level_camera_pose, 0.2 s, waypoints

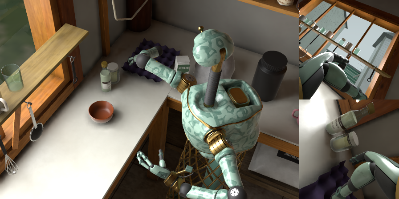R -14 1508 1595, 1 93 37, -99 -5 15, 81, tips 13 -10 103, 18 89 104, 3 90 105. L 44 1311 877, -35 -12 93, 85 38 37, 81, tips 13 10 103, 18 -89 104, 3 -89 105. Camera 1609, 2 75 66, 100 -3 0
R497877649501593537401495515081t500500500i500500500m500500500 L511828469465488593585538537081t500500500i500500500m500500500

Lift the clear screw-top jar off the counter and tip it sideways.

R491880645477597508415476547081
